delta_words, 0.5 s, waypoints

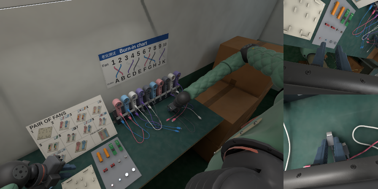R 179 810 740, -28 88 38, 81 0 59, 15. L -324 588 217, 31 87 39, 54 -50 68, 24. Base. Camera 842, -4 66 75, 100 5 0

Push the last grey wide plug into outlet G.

R left 24 up 14 away 51 cw 2 close 15 L right 0 tipaway 0 B500500500
